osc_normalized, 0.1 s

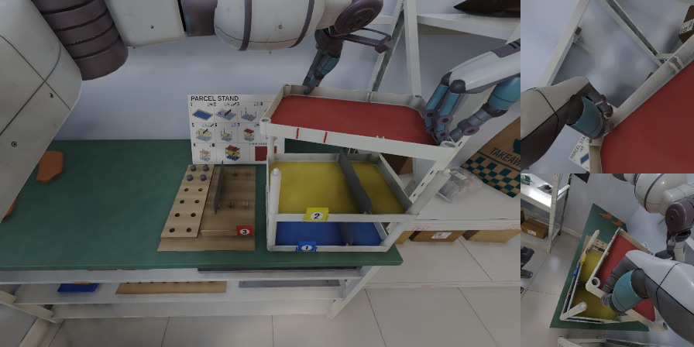R 551 -372 389, 3 -6 -100, 31 95 -5, 0, tips 21 48 152, 28 66 154, 6 66 154. L 836 -159 382, 19 32 -93, -95 31 -9, 0, tips 22 -48 153, 34 -65 154, 9 -67 154. Base. Head -1 42. Camera 215 -1 593, 74 -1 -67, -2 -100 0

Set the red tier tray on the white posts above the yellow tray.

[0.001, -0.008, 0.002, 0.001, -0.004, 0.024, 1.00, 0.000, 0.000, 0.000, 0.000, 0.000, 0.000, 0.000, 0.000, 0.000, -0.018, 0.014, 0.004, -0.003, -0.003, 0.023, 1.00, 0.000, 0.000, 0.000, 0.000, 0.000, 0.000, 0.000, 0.000, 0.000, 0.000, 0.000, 0.000, 0.000, 0.000]
